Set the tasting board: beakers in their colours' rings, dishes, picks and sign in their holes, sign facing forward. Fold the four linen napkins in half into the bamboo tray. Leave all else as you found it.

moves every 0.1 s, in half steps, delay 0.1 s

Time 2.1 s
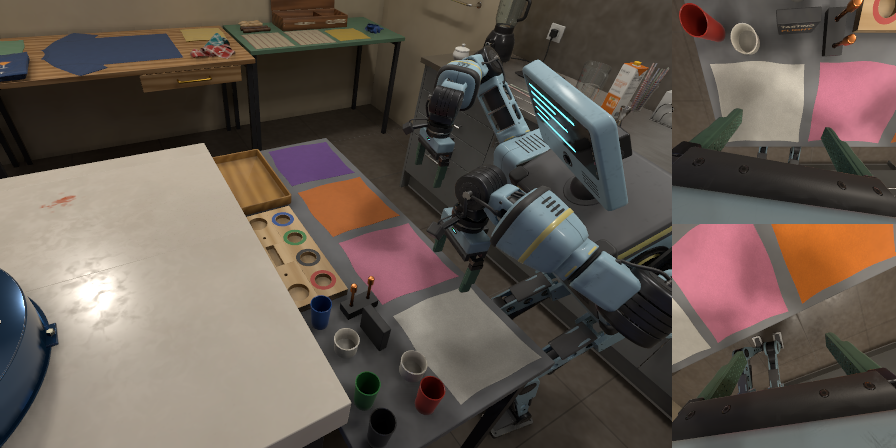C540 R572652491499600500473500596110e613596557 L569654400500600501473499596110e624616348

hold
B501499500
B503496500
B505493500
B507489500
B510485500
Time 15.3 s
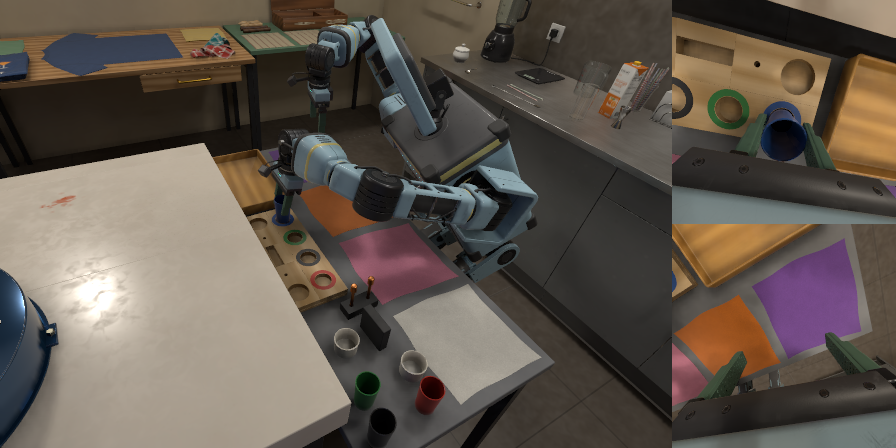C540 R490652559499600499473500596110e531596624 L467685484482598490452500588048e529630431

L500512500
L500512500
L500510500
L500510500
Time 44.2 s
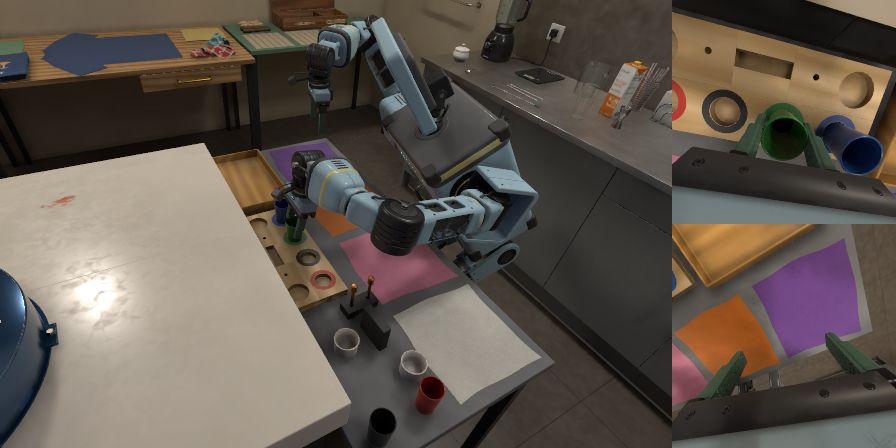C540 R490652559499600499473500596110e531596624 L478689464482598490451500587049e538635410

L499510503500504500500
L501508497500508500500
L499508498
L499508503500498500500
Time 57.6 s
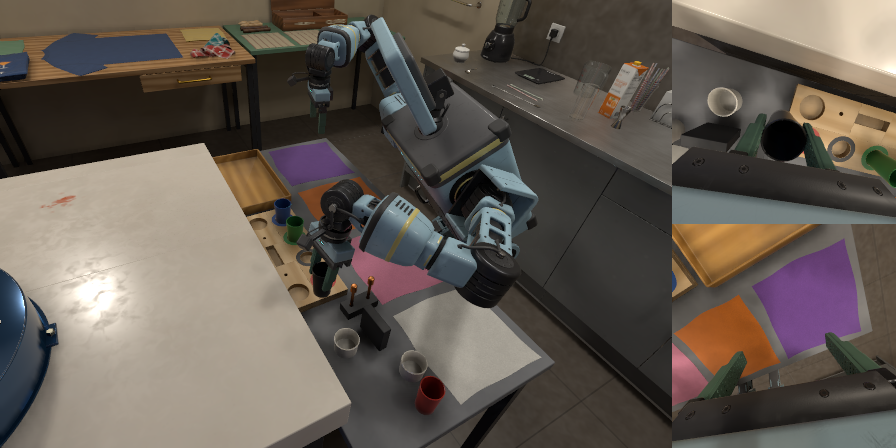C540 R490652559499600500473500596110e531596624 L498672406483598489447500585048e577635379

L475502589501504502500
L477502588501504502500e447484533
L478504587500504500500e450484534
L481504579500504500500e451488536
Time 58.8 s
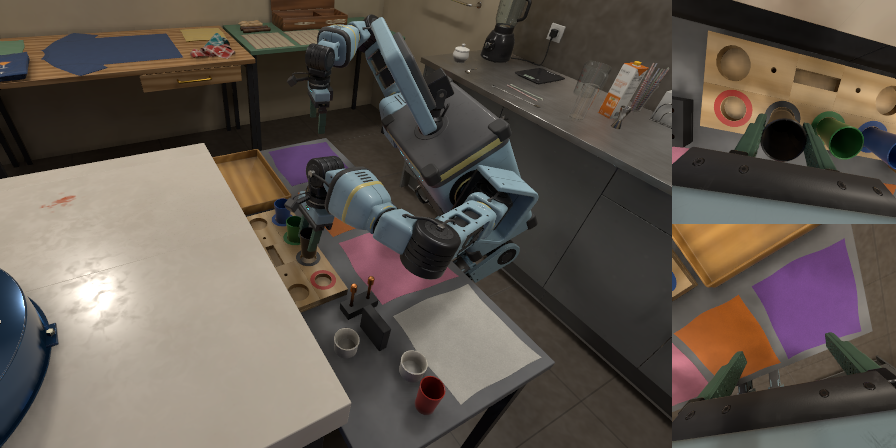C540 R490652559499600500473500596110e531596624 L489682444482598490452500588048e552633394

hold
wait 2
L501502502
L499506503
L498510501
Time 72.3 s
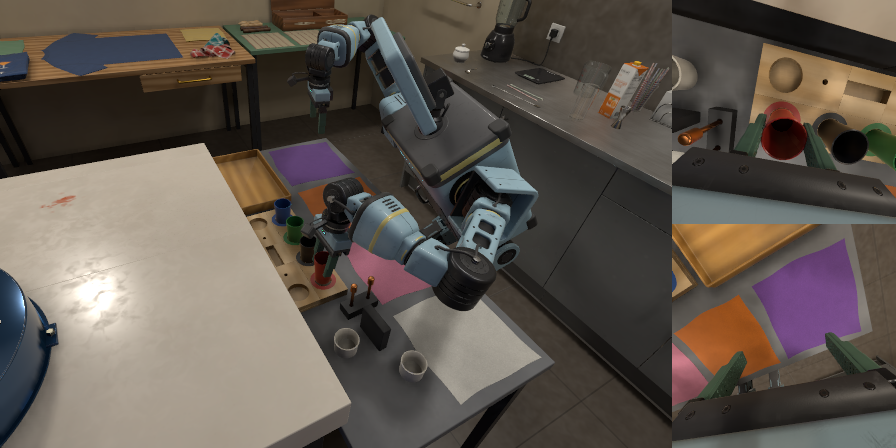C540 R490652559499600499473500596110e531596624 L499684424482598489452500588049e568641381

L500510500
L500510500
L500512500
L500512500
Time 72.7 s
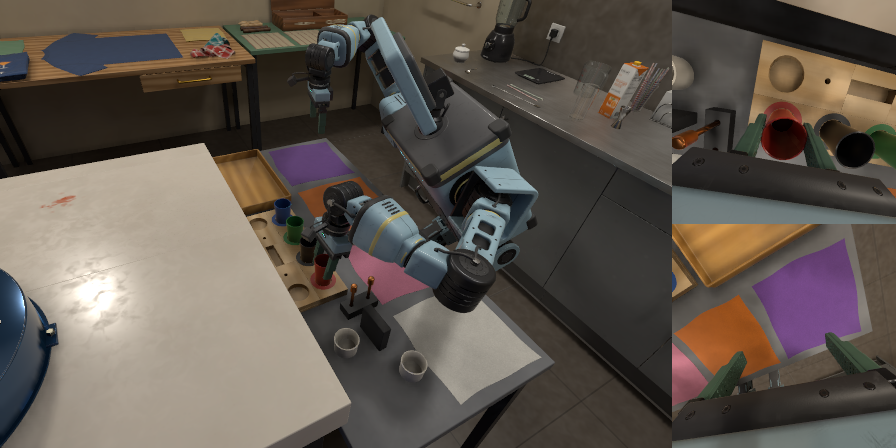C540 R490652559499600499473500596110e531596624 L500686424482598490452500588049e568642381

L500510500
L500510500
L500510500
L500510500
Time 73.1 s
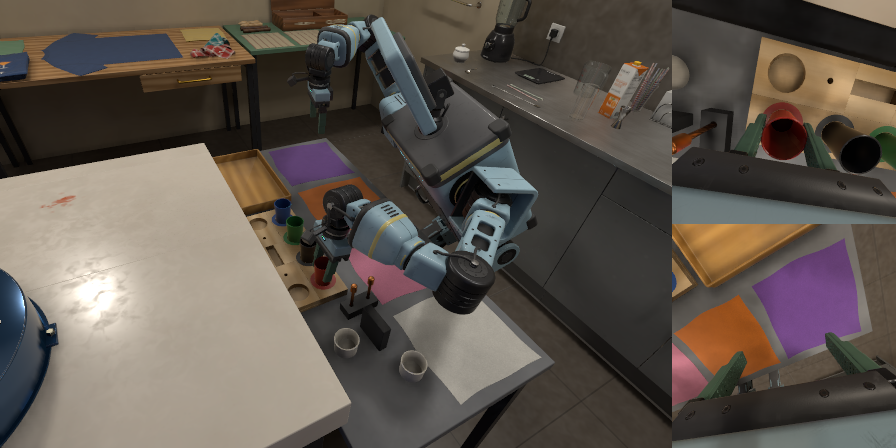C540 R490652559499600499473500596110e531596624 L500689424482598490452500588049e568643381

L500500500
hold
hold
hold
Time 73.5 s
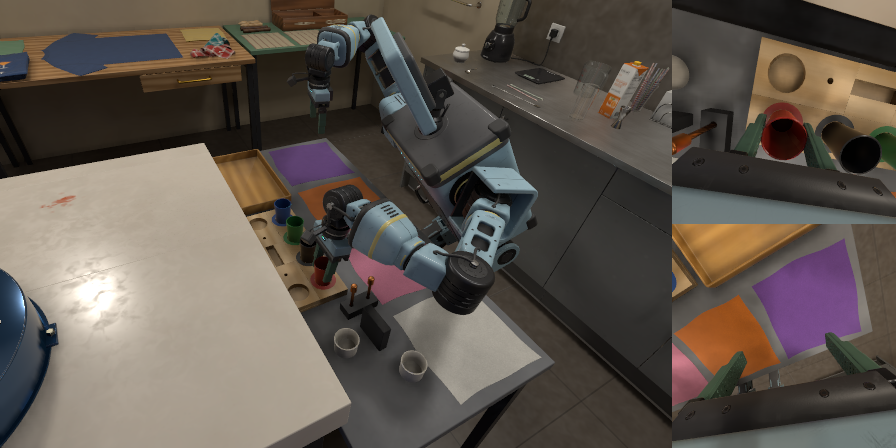C540 R490652559499600499473500596110e531596624 L500689424482598490452500588049e568643381

hold
hold
L500500500500500500515
hold
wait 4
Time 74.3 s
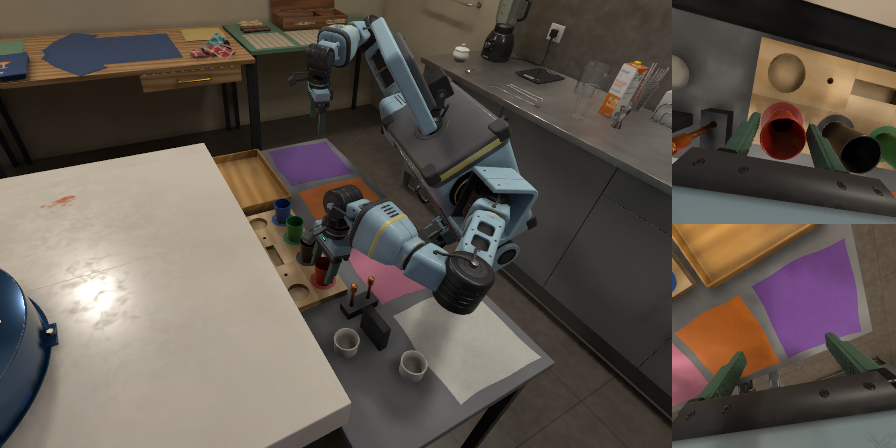C540 R490652559499600499473500596110e531596624 L500689424482598490452500588064e568643381

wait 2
L500490500
L500476500
L500462500
L500452500
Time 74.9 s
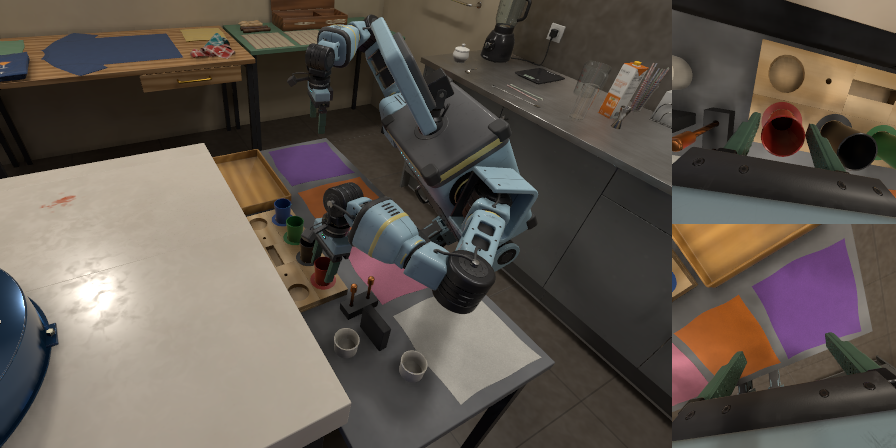C540 R490652559499600499473500596110e531596624 L500686424482598489452500588064e568642381

L501440497
L504432489500502500503
L514444463
L523462435e546490481
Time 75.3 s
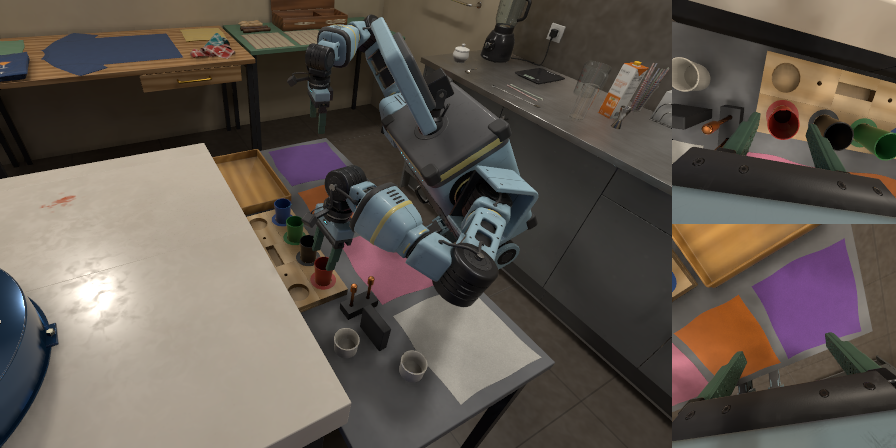C540 R490652559499600499473500596110e531596624 L500673423482598490452500588067e568638382

L527480419e559500475
L529494414500498500504e562508476
L531500413
L531500413
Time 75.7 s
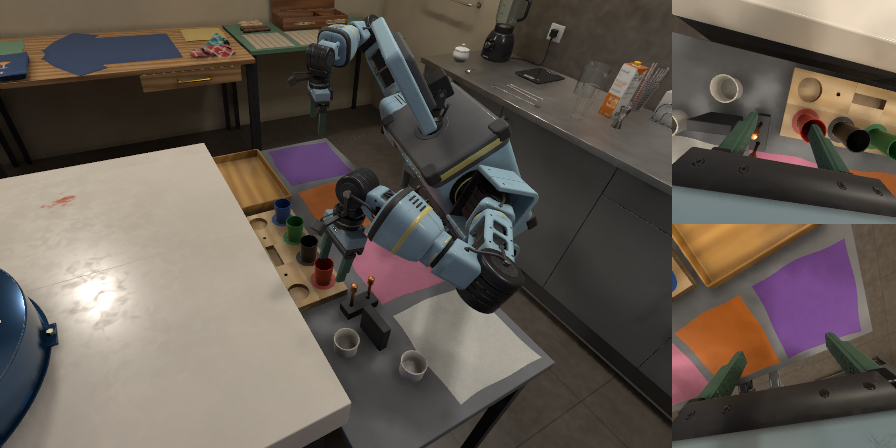C540 R490652559499600499473500596110e531596624 L506668407481598490452500588071e580638377

L529500414
L529506419500500500503
L525518429
L521532444
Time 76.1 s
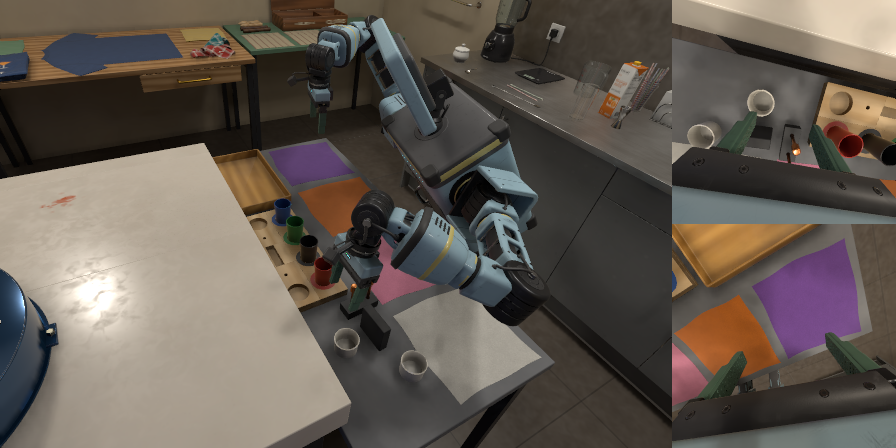C540 R490652559499600499473500596110e531596624 L512668388481598490452500588074e592642374

L512544464499500498500
L507550481
L501546493500500500500
L499536498e510506498
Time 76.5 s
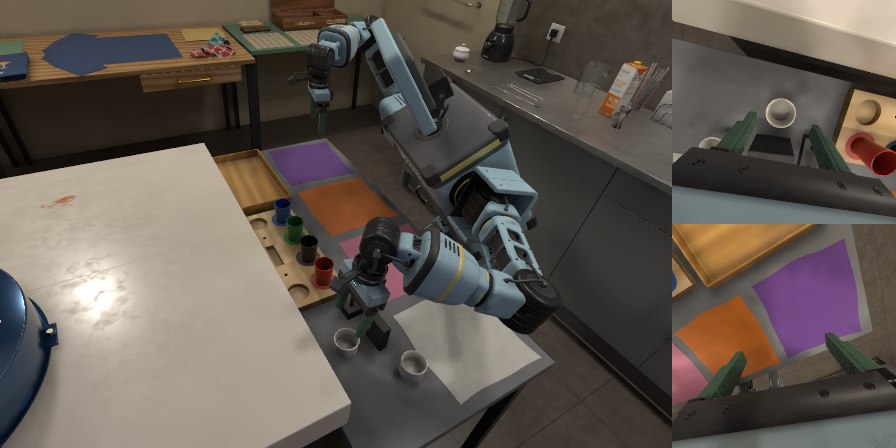C540 R490652559499600499473500596110e531596624 L515677379482598490452500588074e598646372

L500528500e508502498
L501520502e506502499
L501510502e504502498
L500504500
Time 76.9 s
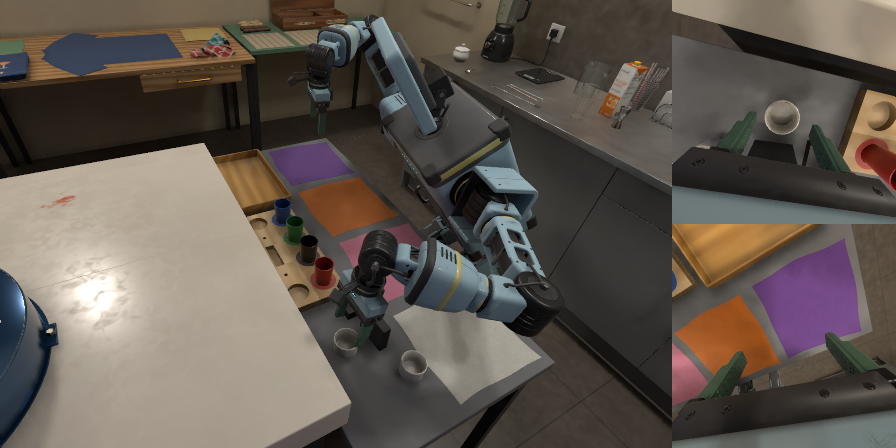C540 R490652559499600499473500596110e531596624 L515684379482598490452500588074e600647372

hold
hold
L499508498
L497518499500500500496
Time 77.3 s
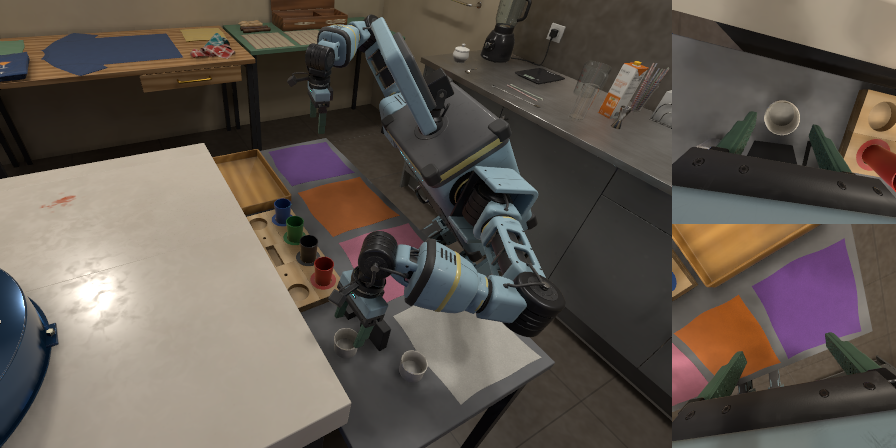C540 R490652559499600499473500596110e531596624 L515685379482598490452500588074e600647372

L497528497
L497534497
L499534498
L499530498
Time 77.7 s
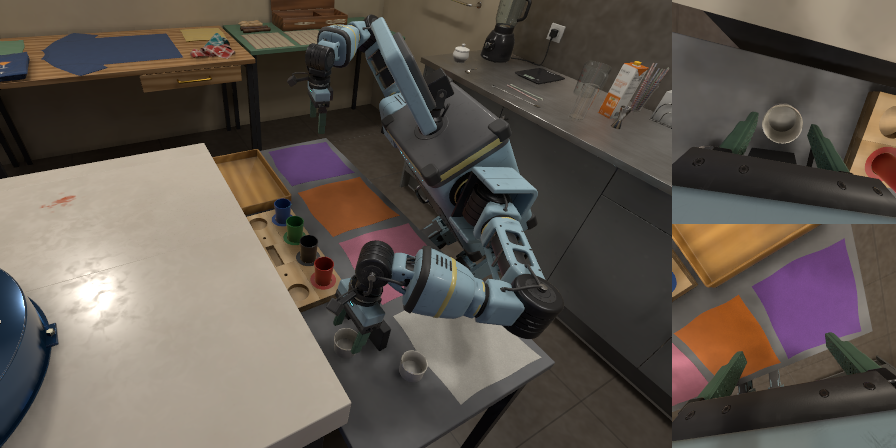C540 R490652559499600499473500596110e531596624 L515691379482598490452500588070e600648372

L499524498
L498518501
L500510500
L500504500
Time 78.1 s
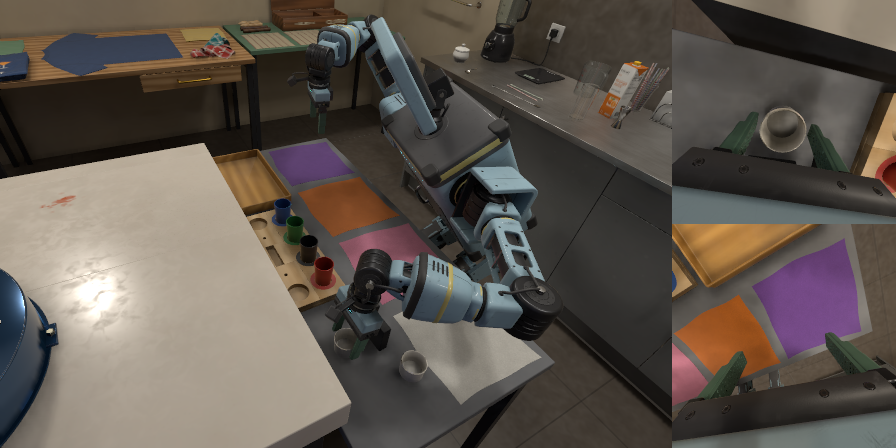C540 R490652559499600499473500596110e531596624 L514696379482598490452500588070e600649372

hold
hold
L500500500500500500493
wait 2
L500500500500500500493
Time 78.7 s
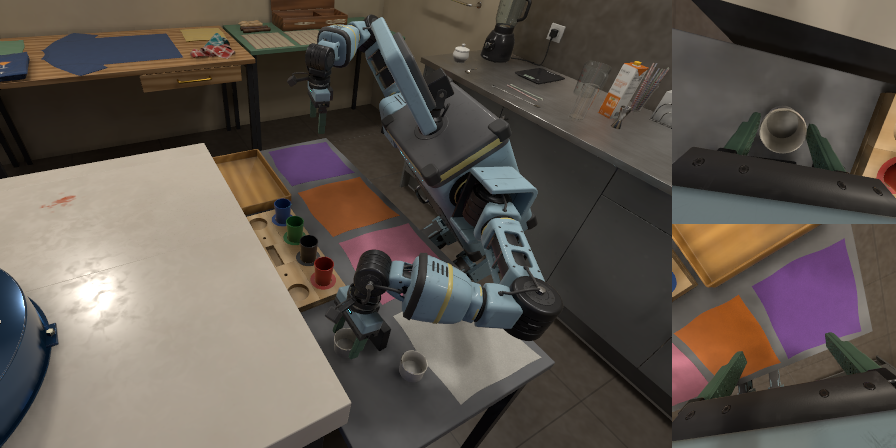C540 R490652559499600499473500596110e531596624 L514696378482598490452500588063e600650372

hold
L500500500500500500493
hold
L500500500500500500493
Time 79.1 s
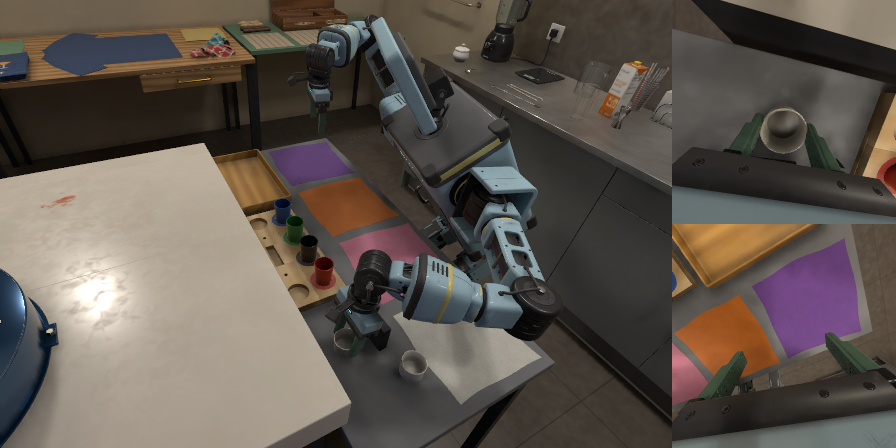C540 R490652559499600499473500596110e531596624 L514696378482598490452500588056e600650372

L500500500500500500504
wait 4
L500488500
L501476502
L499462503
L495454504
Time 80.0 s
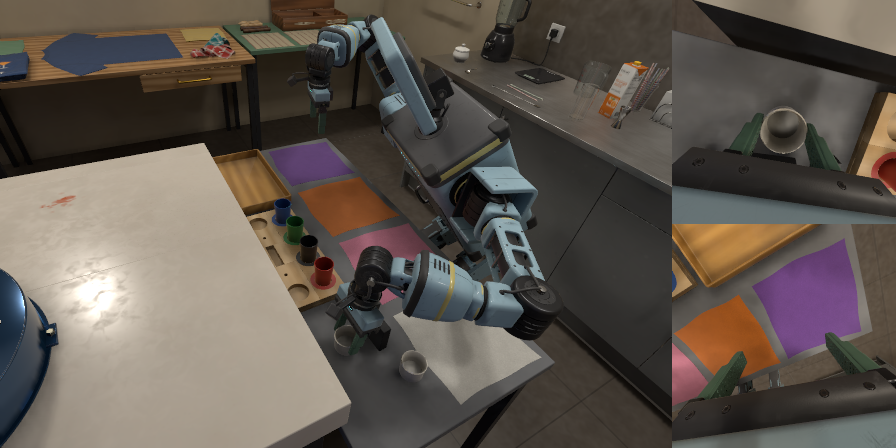C540 R490652559499600499473500596110e531596624 L515693379482598490452500588056e600649372

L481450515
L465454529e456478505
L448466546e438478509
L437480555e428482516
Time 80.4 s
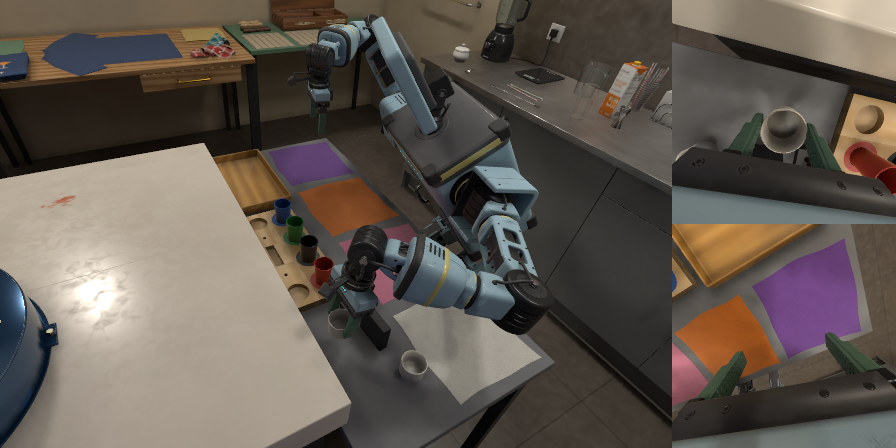C540 R490652559499600499473500596110e531596624 L509682383482598490452500588057e595646373

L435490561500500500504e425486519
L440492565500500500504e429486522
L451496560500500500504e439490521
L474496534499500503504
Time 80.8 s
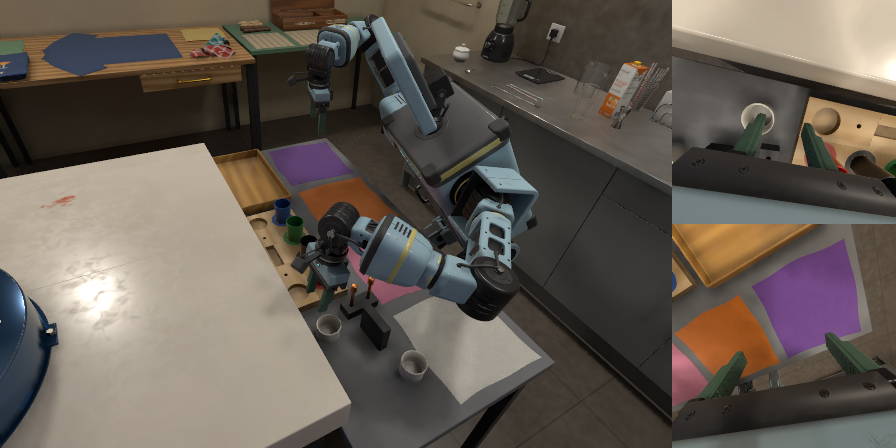C540 R490652559499600500473500596110e531596624 L496680397483598490452500588045e578642377

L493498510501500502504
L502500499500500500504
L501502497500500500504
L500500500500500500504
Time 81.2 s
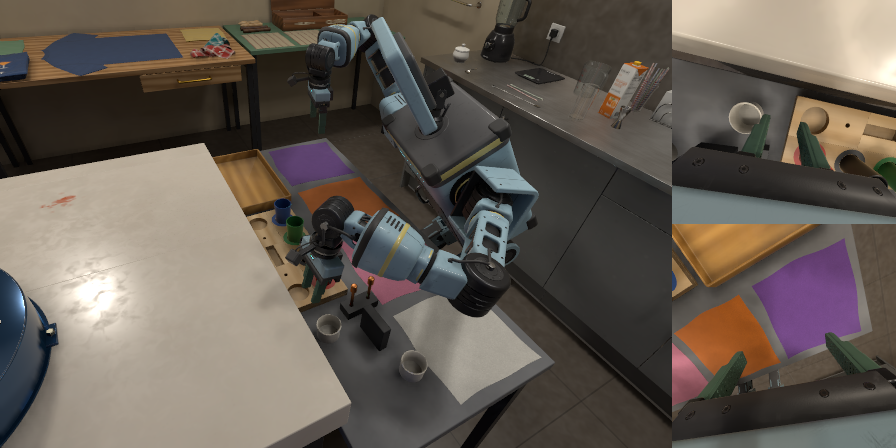C540 R490652559499600500473500596110e531596624 L494680400482598490452500588034e574642379

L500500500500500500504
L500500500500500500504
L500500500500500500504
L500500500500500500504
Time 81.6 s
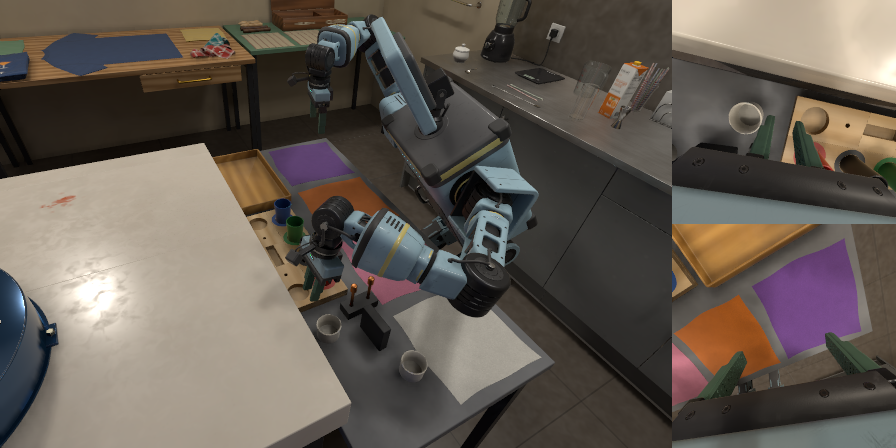C540 R490652559499600499473500596110e531596624 L494680400482598490452500588022e574642378

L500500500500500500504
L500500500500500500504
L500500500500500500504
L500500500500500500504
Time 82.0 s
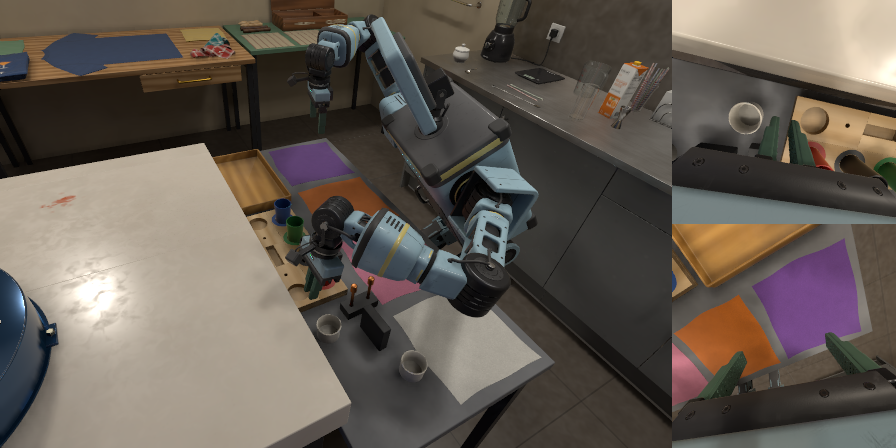C540 R490652559499600499473500596110e531596624 L494680400482598490452500588010e574642378

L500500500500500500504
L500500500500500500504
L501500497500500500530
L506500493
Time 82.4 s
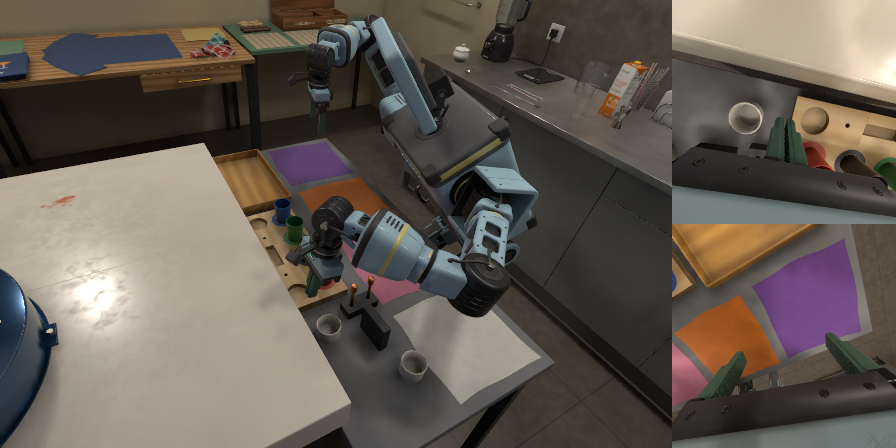C540 R490652559499600499473500596110e531596624 L494680400482598490452500588003e574642378

L513502485500500500540
L520504477501500497540
L526506470503500497540
L531510466504500494500
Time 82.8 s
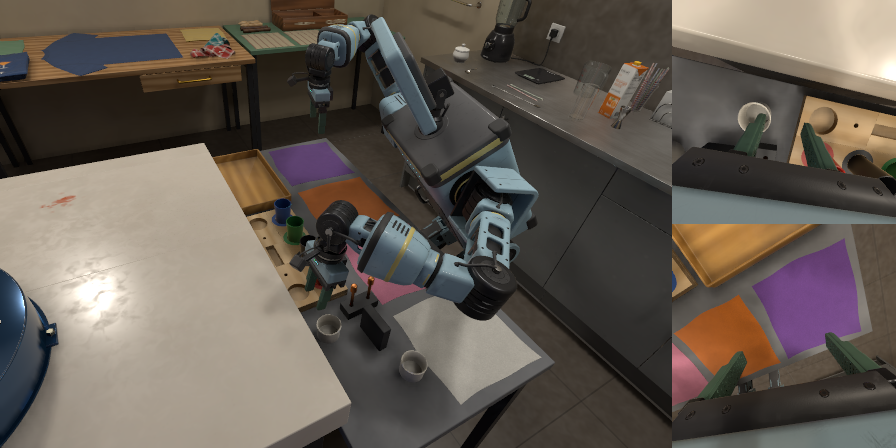C540 R490652559499600499473500596110e531596624 L497680396483598491452500588057e577642377

L533514467506500489510
L529522471506500489500
L523530478505500491500
L514538487
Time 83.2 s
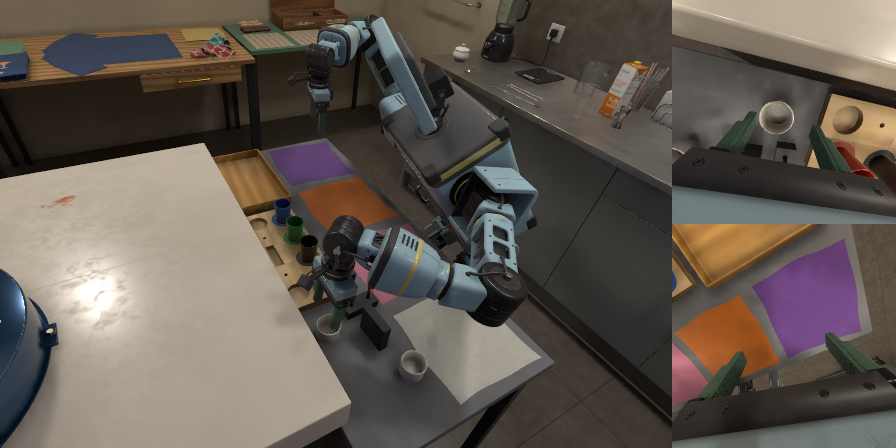C540 R490652559499600499473500596110e531596624 L503684389490599494452500588074e583644375

L505544496499500498496
L500542500500500500500
L500538500
L500528500
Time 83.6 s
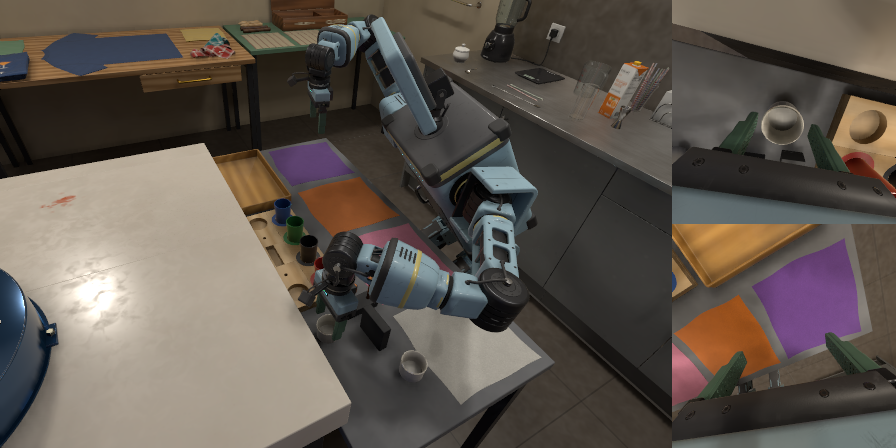C540 R490652559499600499473500596110e531596624 L505693388491599495452500588070e584648375

L501520502e500496500
L498510501e500496500
L500504500
hold
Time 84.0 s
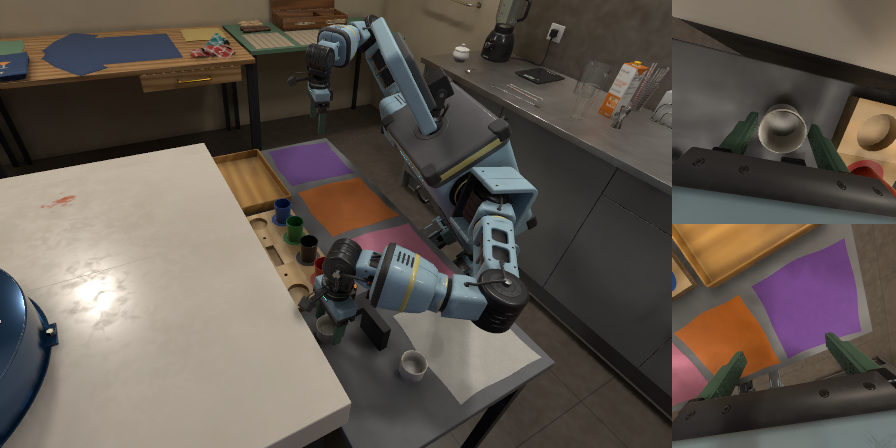C540 R490653559499600500473500596110e531596624 L505697388491599495452500588070e585648374

hold
L500500500500500500494
hold
L500500500500500500494
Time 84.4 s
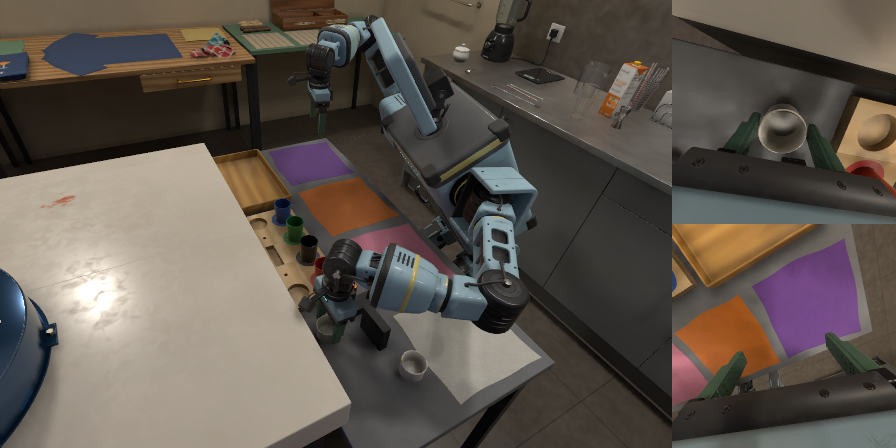C540 R490652559499600499473500596110e531596624 L505697388491599495452500588064e585648374

hold
L500500500500500500494
hold
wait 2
L498496501500500500494
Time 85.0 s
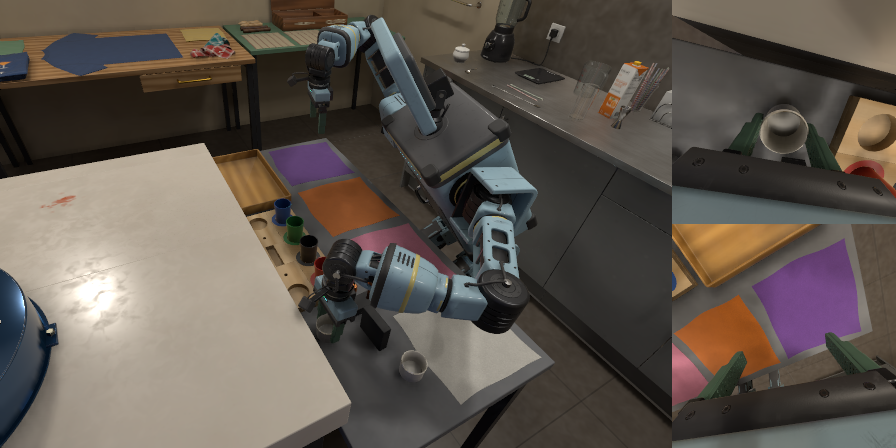C540 R490652559499600499473500596110e531596624 L505697388491599495452500588057e585648374

L498492501
L497488499
L497484499
L498484501
